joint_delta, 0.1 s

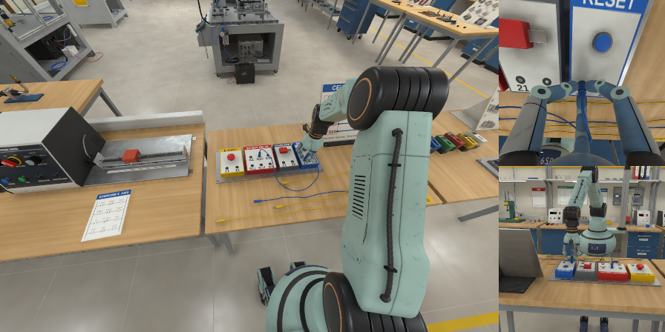R joints 16 39 90 3 43 99, 518 -151 73, 1 -1 -100, -44 -90 0, 14, tips 0 -15 146, 13 7 146, -14 8 146. Torso joints 275. Base. Camera 45 199 715, 58 -8 -81, -14 -99 0

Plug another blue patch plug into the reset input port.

R501481498500520500520t500491500i509506500m492505500
